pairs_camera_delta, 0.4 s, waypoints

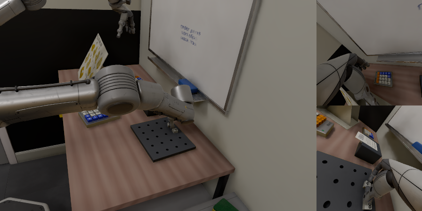R 57 85 1020, -4 86 52, -7 -52 85, 5, tips 17 36 123, 19 66 124, 7 47 72, -10 44 65. L -161 -363 1101, -8 85 51, -38 45 -81, 104, tips 9 10 133, 25 -112 135, 6 -113 135, -11 -113 131. Base. Camera 1379, 8 -86 -51

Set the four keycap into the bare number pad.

R: position x=-11 y=-29 z=-19 rotation rx=-0.2 ry=+2.1 rz=+1.3 grip=-5 thumb thumb_x=+0 thumb_y=+4 thumb_z=-1 index index_x=+0 index_y=-4 index_z=-1 middle middle_x=+0 middle_y=+1 middle_z=+0 ring ring_x=+0 ring_y=+0 ring_z=+0 | L: position x=+1 y=+0 z=+0 rotation rx=-0.1 ry=+0.0 rz=+0.0 | base forward=+0 left=+0 turn_left=+0.0
